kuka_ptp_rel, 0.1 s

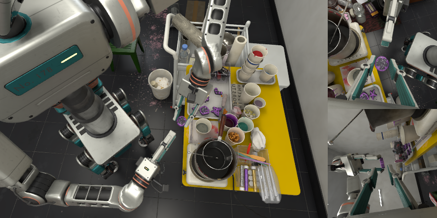R joints 35 5 -50 78 -81 68 -14, 445 192 151, -26 96 5, -1 5 -100, 30. L joints -37 112 28 132 -86 50 -42, 425 268 176, 13 -45 -88, -96 -27 0, 39. Torso joints 258. Camera 603 49 871, -34 25 -91, 65 76 -3

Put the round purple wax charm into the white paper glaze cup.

R: PTP_REL {A1 0.01, A2 -0.01, A3 0.00, A4 -0.05, A5 0.02, A6 0.03, A7 -0.04}
L: GRIP(34.2)
